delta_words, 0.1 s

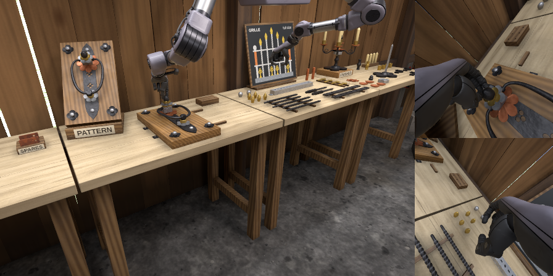R 397 290 1541, 0 100 0, -84 0 55, 14, tips 16 26 108, 23 66 110, 5 43 74, -11 40 66, -27 38 59. L -217 378 1270, -1 100 4, 10 4 -99, 0, tips 3 -50 117, 22 -61 125, 5 -57 123, -12 -43 56, -28 -40 51. Base. Camera 1323, -1 43 90, 100 3 0

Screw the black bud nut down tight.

R right 1 near 1 tipaway 0t500500500i500500500m500500500r500500500 L right 4 down 1 near 4 tipnear 1t515474484i498524490m500516492r500500500l500501500 B500500500
